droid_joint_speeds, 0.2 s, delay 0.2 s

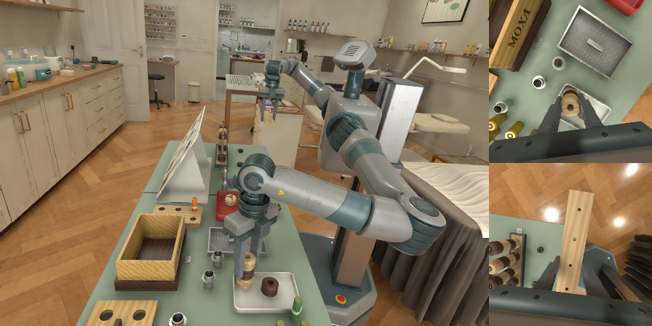R joints 121 53 -97 136 -64 90 -24, 396 -234 188, 0 0 -100, -97 -26 0, 50. L joints 114 106 -102 107 87 -102 -34, 328 684 63, 0 0 -100, -59 -81 0, 40. Torso joints 538. Base. Camera 276 1201 580, 14 -90 -42, -98 -19 9

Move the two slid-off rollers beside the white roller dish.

[0.00, 0.00, 0.00, 0.00, 0.00, 0.00, 0.00, 0.69, 0.00, 0.00, 0.00, -0.01, 0.00, 0.00, -0.01, 0.58, 0.000, 0.000, 0.000, 0.00]
